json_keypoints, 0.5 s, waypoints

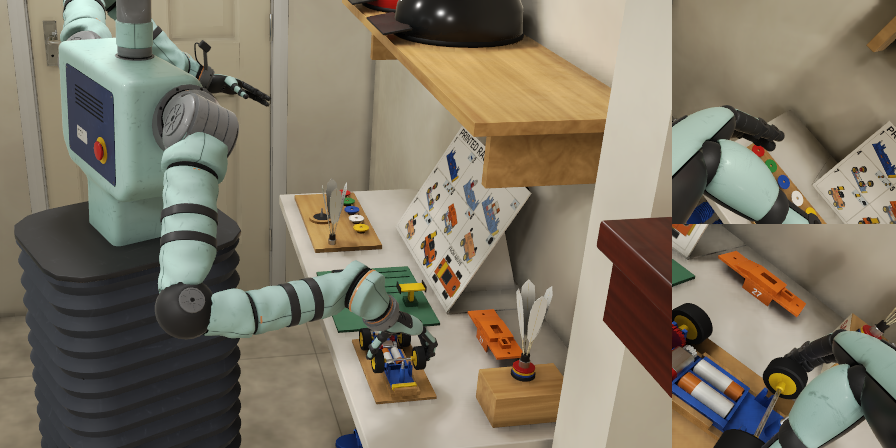R 278 -473 864, 9 21 -97, 92 -40 0, 81, tips 13 -17 100, 18 90 104, 4 85 105. L 427 297 1106, 35 -90 -25, -84 -42 34, 81, tips 13 10 103, 18 -89 104, 3 -89 105. Base. Camera -619 -1516 1747, 53 74 -42, 82 -57 3
{"right": {"points": [267.7, -497.9, 980.9, 232.2, -452.6, 864.2, 324.5, -492.6, 864.0], "thumb": [12.9, -16.6, 100.4], "index": [18.4, 89.9, 103.9], "middle": [3.5, 84.8, 105.4]}, "left": {"points": [385.2, 405.0, 1136.6, 385.1, 275.6, 1123.0, 469.7, 318.2, 1089.0], "thumb": [12.7, 10.3, 103.3], "index": [17.8, -89.0, 104.3], "middle": [3.4, -89.5, 105.3]}, "base": [0.0, 0.0, 0.000]}

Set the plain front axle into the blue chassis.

{"right": {"points": [275.1, -487.5, 978.0, 238.6, -452.2, 859.3, 325.9, -489.3, 859.4], "thumb": [11.1, -8.7, 102.6], "index": [17.0, 77.5, 107.2], "middle": [4.3, 76.8, 105.5]}, "left": {"points": [385.1, 404.9, 1136.7, 385.0, 275.5, 1123.0, 469.6, 318.1, 1089.1]}}
